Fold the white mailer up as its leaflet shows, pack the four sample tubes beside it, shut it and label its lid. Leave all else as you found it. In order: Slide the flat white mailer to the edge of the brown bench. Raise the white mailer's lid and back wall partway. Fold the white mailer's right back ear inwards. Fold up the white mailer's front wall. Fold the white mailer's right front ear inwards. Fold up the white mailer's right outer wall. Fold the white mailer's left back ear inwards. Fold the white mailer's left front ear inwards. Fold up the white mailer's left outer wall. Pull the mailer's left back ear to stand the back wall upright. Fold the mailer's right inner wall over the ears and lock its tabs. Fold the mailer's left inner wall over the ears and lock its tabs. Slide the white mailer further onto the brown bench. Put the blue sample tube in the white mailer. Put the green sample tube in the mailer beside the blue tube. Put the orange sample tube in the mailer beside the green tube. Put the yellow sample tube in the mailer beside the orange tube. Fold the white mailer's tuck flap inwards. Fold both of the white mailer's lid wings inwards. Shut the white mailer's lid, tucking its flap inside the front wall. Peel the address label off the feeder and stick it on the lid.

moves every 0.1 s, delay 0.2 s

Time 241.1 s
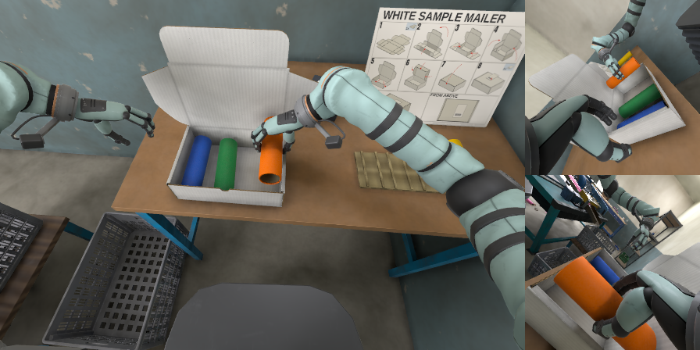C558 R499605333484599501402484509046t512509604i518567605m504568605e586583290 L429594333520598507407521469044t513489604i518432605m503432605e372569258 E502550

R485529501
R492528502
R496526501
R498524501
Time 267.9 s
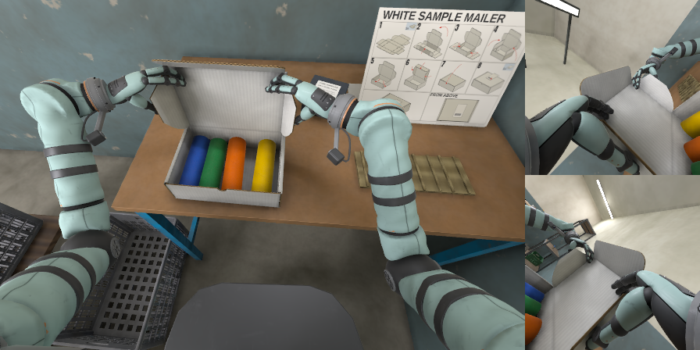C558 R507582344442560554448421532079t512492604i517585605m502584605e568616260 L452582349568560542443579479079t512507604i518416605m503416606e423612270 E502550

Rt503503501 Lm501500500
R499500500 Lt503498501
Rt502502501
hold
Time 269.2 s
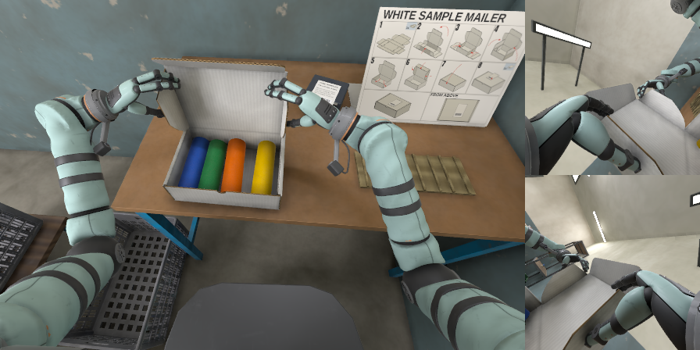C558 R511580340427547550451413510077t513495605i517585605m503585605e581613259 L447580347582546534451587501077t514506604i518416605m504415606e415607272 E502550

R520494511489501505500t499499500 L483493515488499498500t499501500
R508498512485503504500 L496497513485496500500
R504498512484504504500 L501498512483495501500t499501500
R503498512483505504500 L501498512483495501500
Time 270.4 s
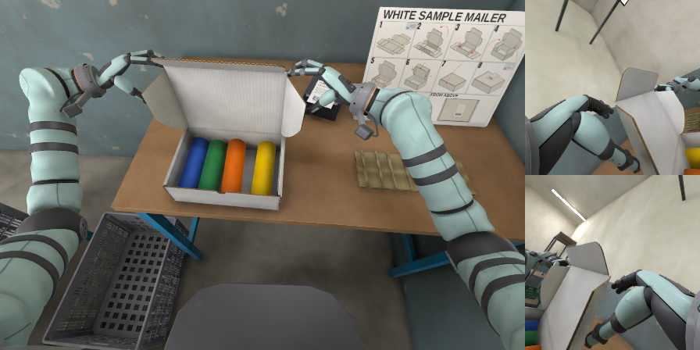C558 R515580349420557519464430562078t512494605i517585605m503585605e593601270 L444580356582557502452570447077t513506604i518416605m504415606e406598278 E502550

R483506479513500508500 L513505477511500490500
R490506479517502504500 L507506478516498493500
R495507480519503501500 L503507479518498496500
R496508480519502498500 L500509480519499498500
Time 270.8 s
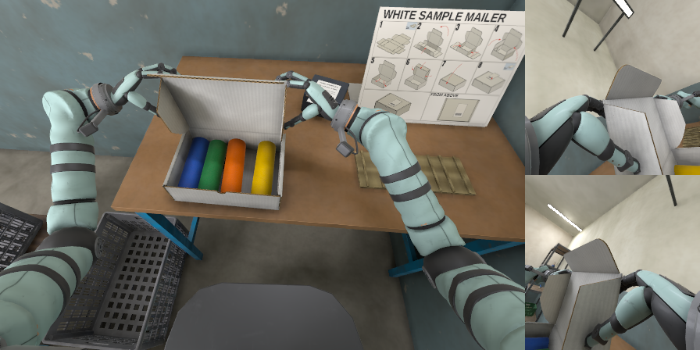C558 R508583341414544527472417549079t513493604i517585605m503585605e583612260 L450583347589544509463583458079t513507604i518415605m504415606e413609269 E502550

R496510480518501496500t500502500i501499500 L500511480519500500500t500498501
R496512481518500495500 L501512481519500501500t500497501
R497514482519500494500 L500514482520499502500
R497515483519501494500t500502500i501500500 L500516483520499502500e514509488
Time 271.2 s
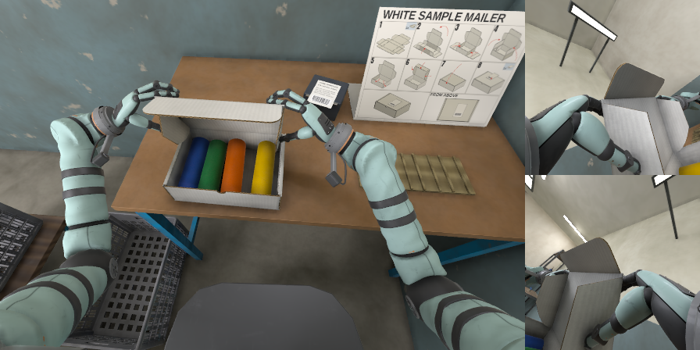C558 R507587334417540539470409529079t513493604i517584605m503585605e576619250 L449586340589540521464591479079t513507604i517415605m504415606e418614262 E502550

R497517483519501494500e493506481 L501518483519500502500
R498520484519501495500t500502501e499504483 L500520485519500502500i501501501
R500521486519501495500t500503501e500503485 L497520487520499501500
R501516490514501496500 L497515491515499501500t499498500
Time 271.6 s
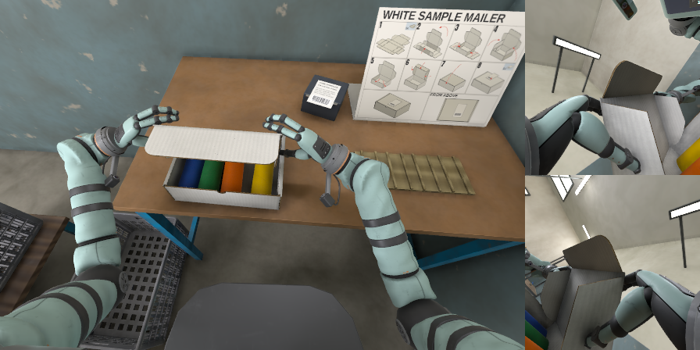C558 R506595327421533551461408500078t513494604i518584605m503585605e573622241 L449595333588534534462592508078t513506605i518415605m504415606e423618256 E502550

R501507496507500498500 L499507496507500501500i500501500
Lt500493502i499503501m500502500
Lt500488502i499507501m500504500
Lt500486502i500506501
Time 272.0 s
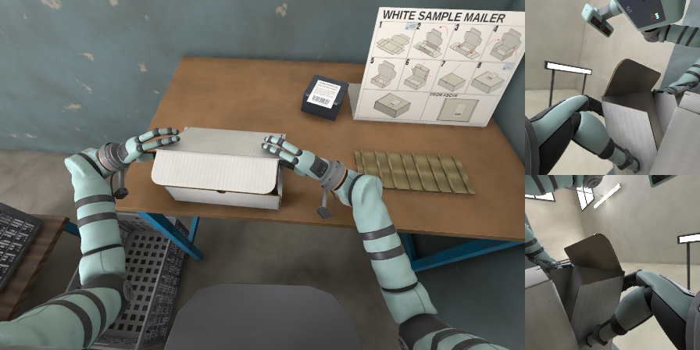C558 R506599325422529556458410489077t513495605i518584605m503585605e572622238 L448599331587530539461590519076t513505605i518417606m504415606e424619255 E502550

R506494498496502498500t500501500 L499498498501500501500t500489502
R517486497487505496500i499500500 L495498495501499504500t500493501
R516480498482508493500t500499500 L495497494501498505500t500499500i500499500
R505476501483509491500e542481521 Lt500503499i500498499m500499500
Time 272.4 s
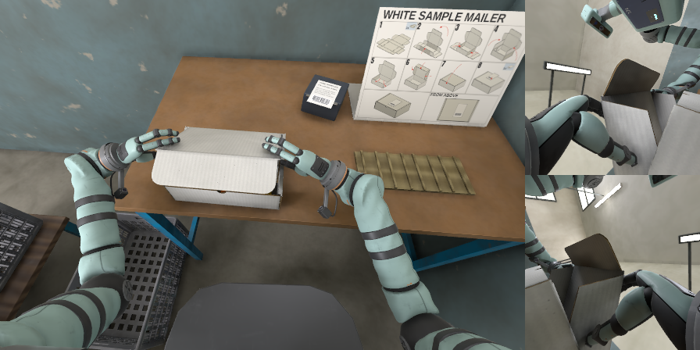C558 R509598324425535556455411495076t513496605i518584605m503585605e579621237 L447599330587531539459589520064t513497606i517422607m504419606e423619253 E502550

R495474504484509490500 Lt500511498i500492498m500497500
R490475506485510490500 Li501492498
R493484505490508494500 Li501493498
Li501496499
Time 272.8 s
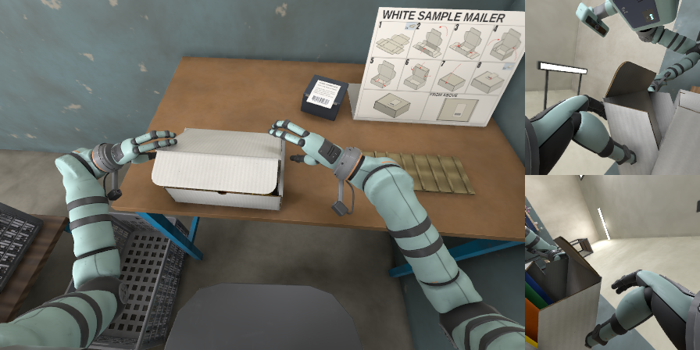C558 R509588326441561552443422527078t513494605i517584605m503585605e587615248 L446599329585534541456587519074t513503605i517416605m504417606e422619253 E502550

L501498498500500500500i500499500
hold
R500497499499501499500 Li500502501
R499494501497502498500 Li500503501
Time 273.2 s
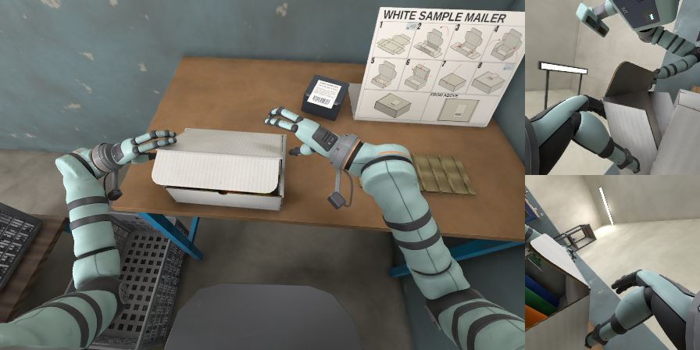C558 R509587326443564552443424531078t513494605i517584605m503585605e586616250 L446599329585534541456588519079t513506605i518412605m504416606e422619253 E502550

R495487504493505495500 L501499500
R491481506488508492500 Li500504500
R483482503486512491500
R475487497486515492500 Li501503500
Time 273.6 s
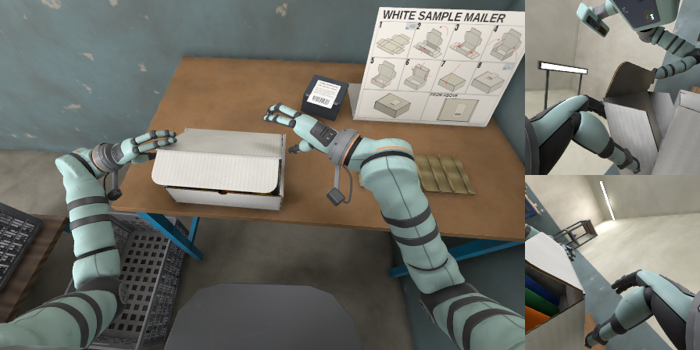C558 R507582328452573548440432543077t513494605i517584605m503585605e580614259 L446599329585534541456588519078t513506605i517415605m504416606e422619253 E502550

R471490493487516494500e457491530
R470492492487516494500e462484532 Li501500500
R470493492487516494500e464478533
R471493493488516494500e461475529 Li500499500
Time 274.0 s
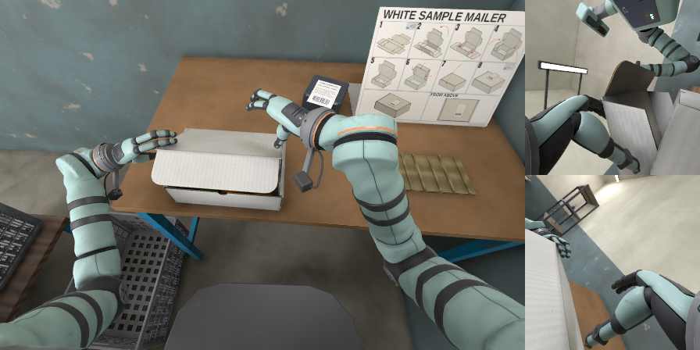C558 R495579326471587541447450569077t513494605i517584605m503585605e563609273 L446599329585534541456588519076t513506605i518417605m504416606e423619253 E502550

R469498488490518495500e459479519
R465504479493521497500e457485508 Li500499500
R464507475495522498500e453490497
R465508475496522499500e449493487
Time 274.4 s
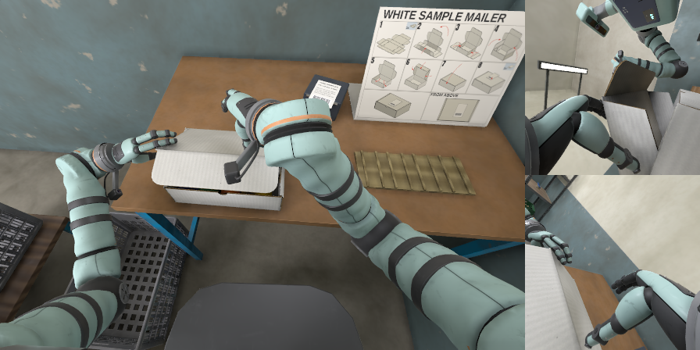C558 R481579320487594533466465587077t513494605i517584605m503585605e545600281 L446599329585534541456588519077t513506605i518416605m504416606e423619253 E502550

R476515484494516499500e468495489
R490526496490507498500e497497501
R501522503491501499500e509498507 L494493509494501503500
R504509502e507499505 L483486524484503507500
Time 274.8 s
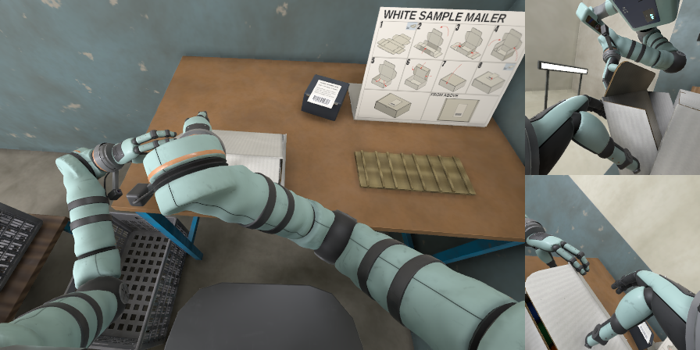C558 R471587314497597525487475596077t513494605i517584605m503585605e533598278 L447599330585534541456588519077t513506605i518416605m504416606e423619253 E502550

Re503499503 L486488530482505512500
R500499499 L499497528486506517500
R501499499500500500500 L508503527488506520500
L511503527488506521500
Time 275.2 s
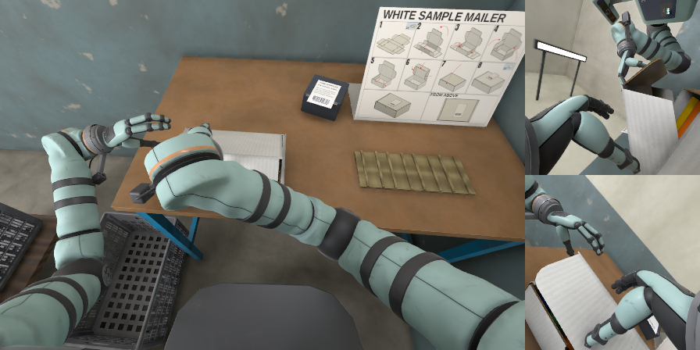C558 R471590315497598521486479597078t513494605i517584605m503585605e534598279 L442597340580555524442582504077t513506605i518416605m504416606e411609266 E502550

L512504527488506521500
L513505526489506521500
L521506524493506521500
L533508521497505522500
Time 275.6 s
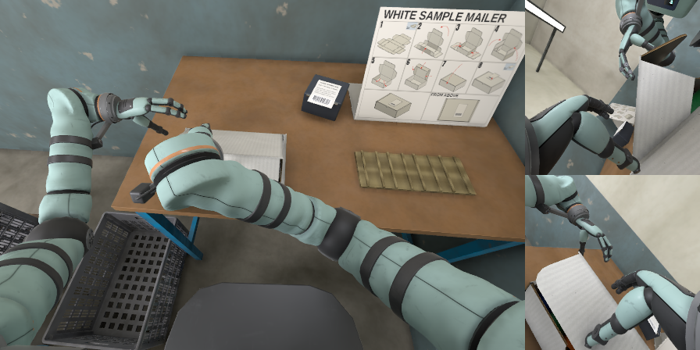C558 R471590315497598521486479597078t513494605i517584605m503585605e534598279 L445600351563577507423563498077t513506605i518416605m504416606e408595282 E502550

R501498498 L541510519500506521500
L542510519501506520500
L530523512501504515500
L513540503
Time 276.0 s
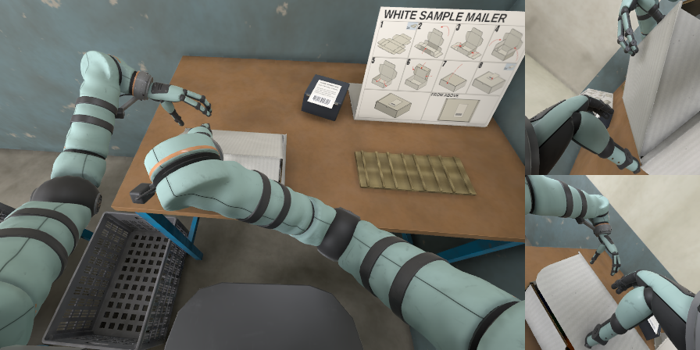C558 R471590314497598521486479597078t513494605i517584605m503585605e533598278 L459605360537593498407537504077t513506605i518416605m504416606e419585295 E502550

L503536496
L500520493
L500506494
L501500496
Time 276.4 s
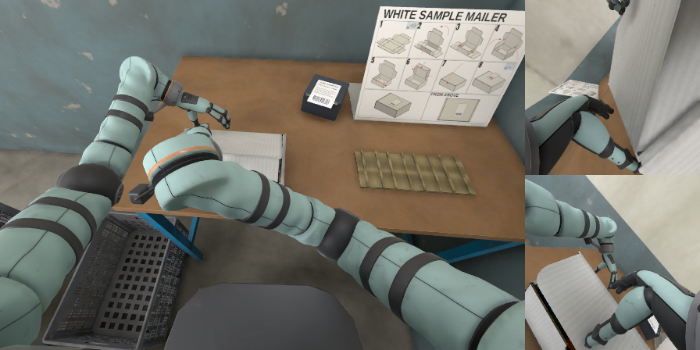C558 R471590314497598521486479597078t513494605i517584605m503585605e533598278 L463619361528596498404528506077t513506605i518416605m504416606e423588294 E502550

hold
hold
hold
hold
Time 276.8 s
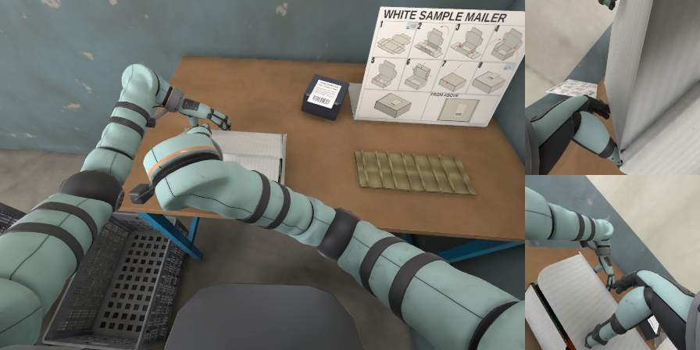C558 R471590314497598521486479597078t513494605i517584605m503585605e533598278 L463621360528596498404528506077t513506605i518416605m504416606e423589294 E502550

hold
L500498499
R501498499
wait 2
R503503500497499500500e504498503 L501498497
R504507501495499499500e508498506 L502498495501499500500
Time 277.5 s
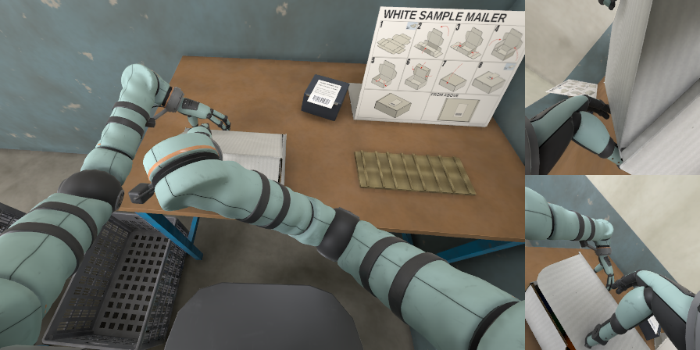C558 R471589314497598521486479597078t513494605i517584605m503585605e533598278 L463620361528596498404528506077t513506605i518416605m504416606e423589294 E502550

R503508504496499499500e511495511
R502507507499500500500e514492514
R503508508503500501500e518491515
R503509507505500501500i501500500e520492515
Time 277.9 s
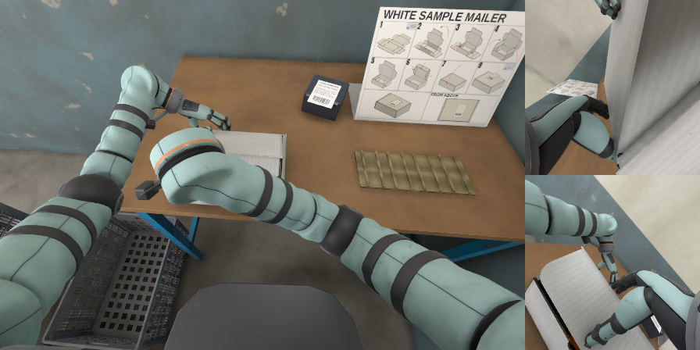C558 R472593316498599516485484598078t513494604i517584605m503585605e537597282 L463620360528596499404528505077t513506605i518416605m504416606e422590293 E502550

R503509510504500501500t499502500e517492513
R502509513e514492511
R502509511499500500500t498503500e511492509
R502511509498500500500t498504501i500499500e509495506
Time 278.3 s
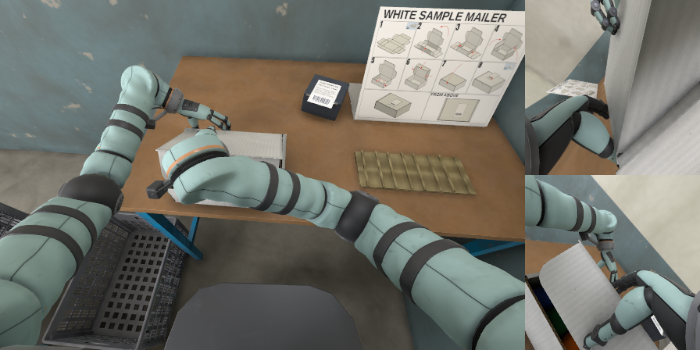C558 R472598321497598521485479597080t514492604i518585605m503585605e544594287 L463620360528596499404528506077t513506605i518416605m504416606e422590293 E502550

R502513505497499500500t498505501
R501513501497499500500t498506502
R500509494t498508502
R500507489500500500500i500496502
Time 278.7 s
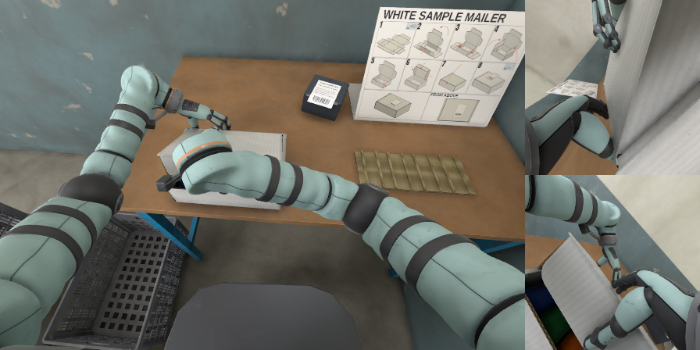C558 R472602324497598518485482597081t513490603i518587604m503586605e546593288 L463620360528596499404528506077t512506605i518416605m504416606e422590293 E502550

R499504486t498509502m501495501 Li500499500
R499502484500500500500i500491503m501493501
R500505486499500499500t500506501m501496501
R501509490t501508502i500490503m500496501
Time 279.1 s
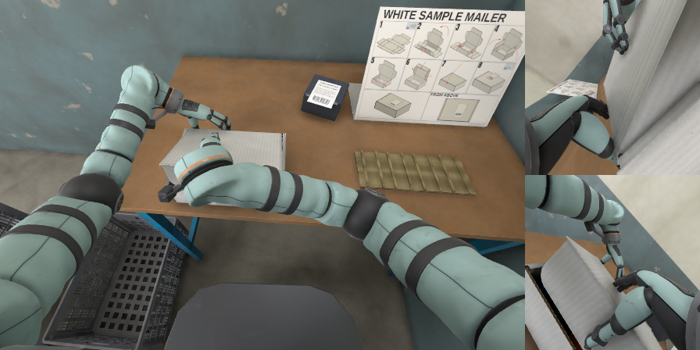C558 R472604319497598519486481597081t512494604i518590604m503589604e545596284 L463621360528596499404528506077t512506605i518416605m504416606e422590292 E502550

R501507494498499500500i500492502
Rt500509502i500491502
Rt500510501i500490502m500494501
Rt500511502
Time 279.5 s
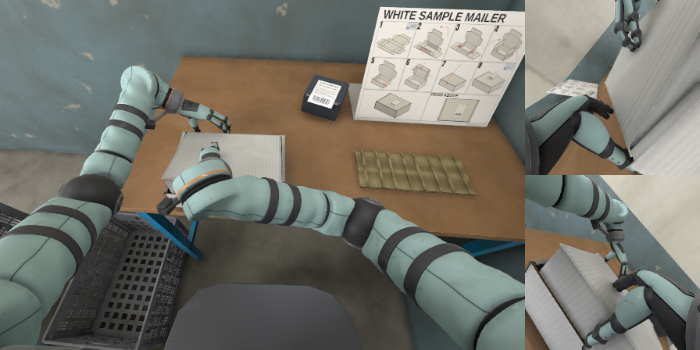C558 R472607316497598519485481597081t513495605i518588604m503590605e546598284 L463620360528596499404528506078t513506605i518415605m504416606e422590293 E502550

R501501499i500492502
R501503500496500499500t499506501i500494502m500496501e501497503
R501505501494500499500t499499500i500498501m500499501
R502507502494500499500t499495499i500502500m500500501
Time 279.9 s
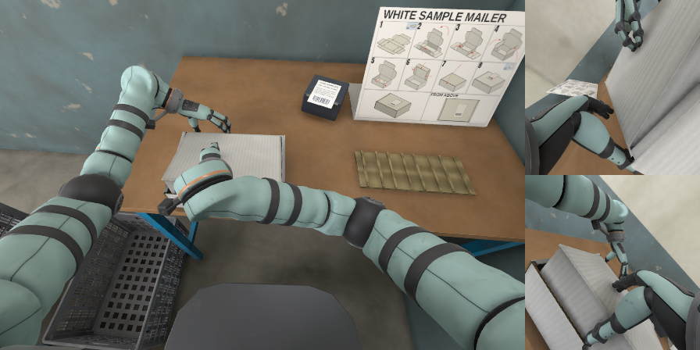C558 R472607317497598518485482597080t514495605i518587605m503589605e546597284 L463620360528596499404528506078t513506605i518415605m504416606e422590293 E502550

R502507503493500499500t499495498m500501500
R501507504491500499500t499496498i500502499
R501506503490500498500
R501504501493500499500i500503499m500500501
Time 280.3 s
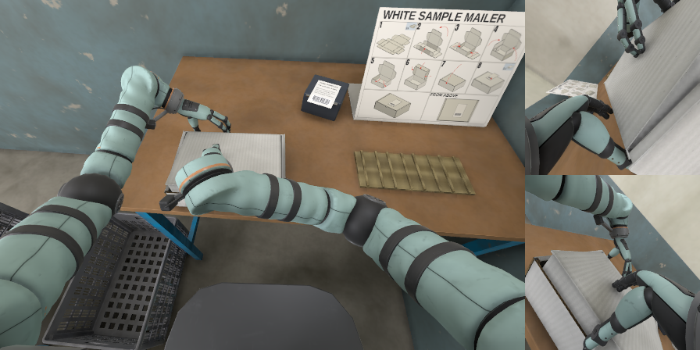C558 R472610318498600509485490598081t513488603i518587605m503590605e546597284 L463621360528596499404528506078t513506605i518415605m504416606e422590293 E502550

R501503499496500500500t500501501m500500501
R501502499i500503499
hold
hold
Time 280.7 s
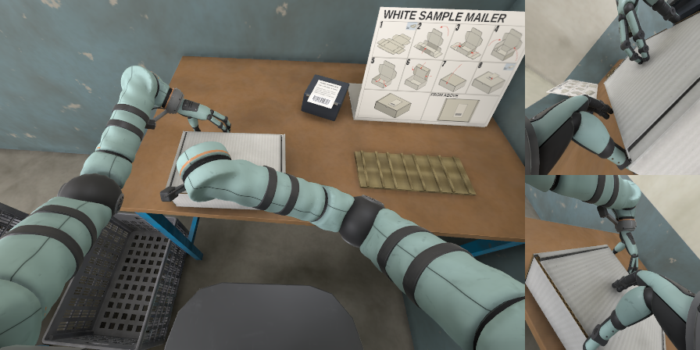C558 R473611318499600503485497599081t513489603i518589604m504590605e545597284 L463621360528596499404528506078t513506605i518415605m504416606e422590293 E502550

Rt500501500
Rm500499500
hold
R501494499i500494501m500494500e499495504 L502488500t500495500i500506500m500505500
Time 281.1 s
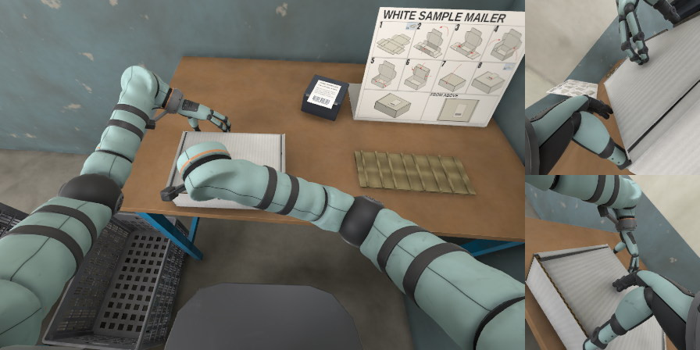C558 R472612318499600503485497599081t513488603i518590604m504590605e545597284 L463621360528596499404528506078t513506605i518415605m504416606e422590293 E502550

R501483499i500489501m500488500e498488510 L503469503500498501500t500489500i500512500m500510500e501491506
R509474504502501500500i500488501m500487500e506482516 L504456504500497501500t500489500i500512500m500511500
R523472514508502500500i500488500m500488500e520484517 L505452504500497500500t500490500i500511500m500511500
R534478522513502501500i500488500m500488500e533489513 L506461497499495502500t500490500i500512500m500512500
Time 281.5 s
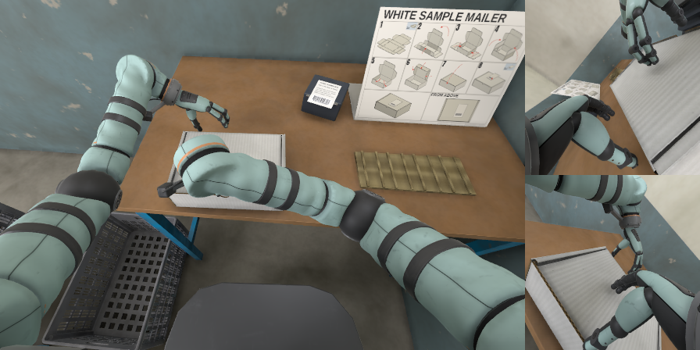C558 R475604320500600506486494599076t513489603i518578605m504578605e546593288 L465607361527596500404527503057t513496605i517427605m504426606e422587294 E502550

R539488526515503501500i500488500m500488500e542492509 L505478486498491507500t500489500i500512500m500512500
R540495527516504500500t500504501i500496500m500495500e545491507 L503490479498489509500t500490500i500512500m500513500
R540499527516504500500t500520503i500495500m500498500e546489504 L502493477498488510500t500491500i500512500m500513500
R540499527516503501500t500507501i500498500m500498500e546488501 L503493476498488510500t500490500i500512500m500513500
